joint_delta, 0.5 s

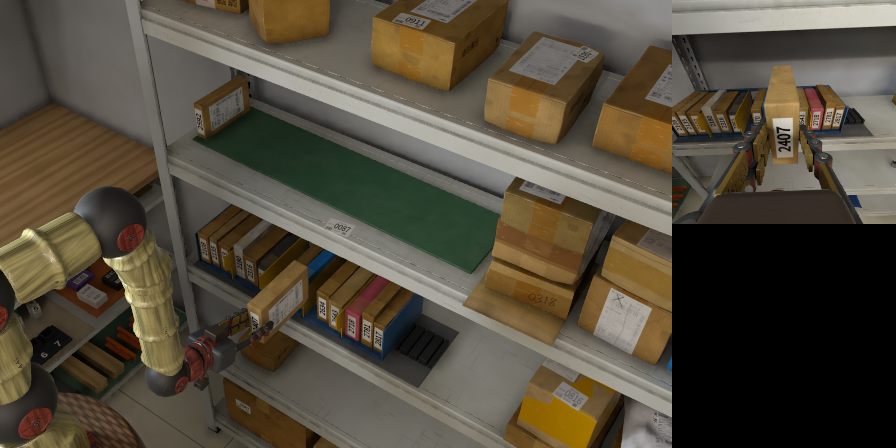R joints 5 1 81 99 -6 -71 0, 558 -21 211, 94 1 -34, 1 -100 1, 39. Torso joints 394. Base. Camera -233 -797 1483, 61 43 -67, 58 -81 0

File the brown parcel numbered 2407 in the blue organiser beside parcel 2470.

R315647555348676450517461 B500500500
